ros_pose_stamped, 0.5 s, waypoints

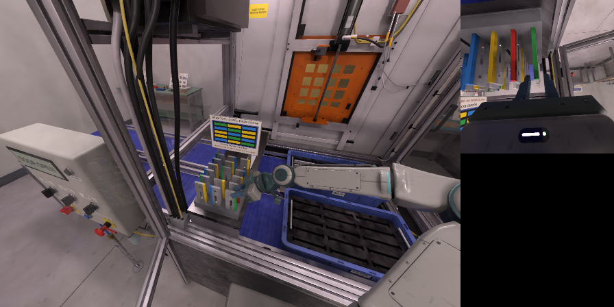R 417 271 1122, 4 76 -65, -100 5 0, 27. Base. Head 16 35. Camera 8 175 1615, 78 23 -58, 28 -96 0
pose: {position: {x: 0.4170, y: 0.2712, z: 1.1221}, orientation: {x: -0.625, y: 0.657, z: 0.290, w: 0.304}}
gripper: {position: 0.0268}
base: {forward: 0.0000, left: 0.0000, turn_left: 0.000}
head: {pan: 0.280, tilt: 0.619}

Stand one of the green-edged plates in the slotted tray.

pose: {position: {x: 0.4165, y: 0.2721, z: 1.0975}, orientation: {x: -0.625, y: 0.658, z: 0.290, w: 0.305}}
gripper: {position: 0.0000}
base: {forward: -0.0001, left: 0.0000, turn_left: 0.000}
head: {pan: 0.279, tilt: 0.619}
